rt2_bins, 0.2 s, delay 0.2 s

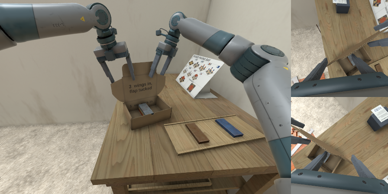R 726 -164 213, 12 32 -94, 64 -75 -17, 100. L 669 30 213, 26 -21 -94, -16 -97 17, 100. Base. Head -8 28. Camera 146 -13 388, 87 -12 -48, -14 -99 0

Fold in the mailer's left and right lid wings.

0 124 126 130 130 136 103 55 123 129 131 121 134 152 55 128 128 128 128 128
